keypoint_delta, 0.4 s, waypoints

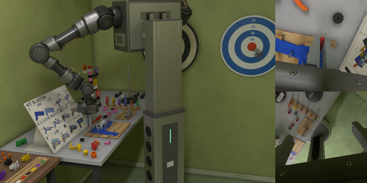R -19 74 2422, 0 100 0, 87 0 50, 110. L -290 624 1688, 0 100 -1, -96 1 28, 6. Base. Camera 716, -1 25 97, 100 3 0

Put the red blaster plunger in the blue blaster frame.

R500500500 L489543463506501500494501503 B500500500
